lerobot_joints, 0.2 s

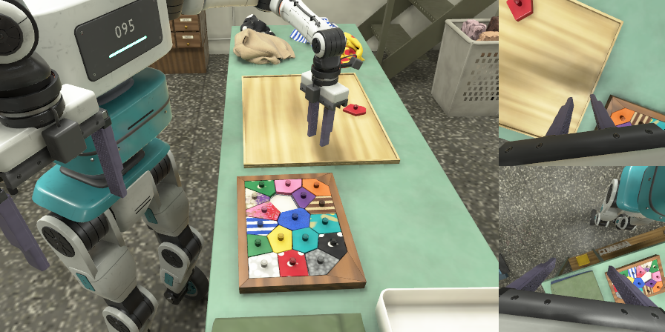R joints 114 75 -84 130 -65 108 -120, 299 -300 310, 0 0 -100, 0 100 0, 128. L joints 68 66 -79 107 79 -84 -81, 424 337 78, 0 0 -100, 85 -52 0, 42. Torso joints 401. Base. Camera 662 -503 687, -36 68 -64, 89 46 -2
{"right_j1.pos": 114.1, "right_j2.pos": 74.7, "right_j3.pos": -83.7, "right_j4.pos": 130.1, "right_j5.pos": -65.1, "right_j6.pos": 107.9, "right_j7.pos": -120.3, "right_grip.pos": 100, "left_j1.pos": 67.8, "left_j2.pos": 65.9, "left_j3.pos": -78.9, "left_j4.pos": 106.8, "left_j5.pos": 78.8, "left_j6.pos": -83.6, "left_j7.pos": -80.9, "left_grip.pos": 33, "t1.pos": 400.7, "forward.pos": 0.0, "left.pos": 0.0, "turn_left.pos": 0.0}

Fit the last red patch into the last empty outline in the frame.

{"right_j1.pos": 114.2, "right_j2.pos": 74.6, "right_j3.pos": -83.6, "right_j4.pos": 130.0, "right_j5.pos": -65.1, "right_j6.pos": 108.0, "right_j7.pos": -120.2, "right_grip.pos": 100, "left_j1.pos": 67.4, "left_j2.pos": 70.1, "left_j3.pos": -78.2, "left_j4.pos": 101.4, "left_j5.pos": 80.7, "left_j6.pos": -82.1, "left_j7.pos": -86.9, "left_grip.pos": 33, "t1.pos": 400.5, "forward.pos": -0.1, "left.pos": -0.1, "turn_left.pos": 0.0}
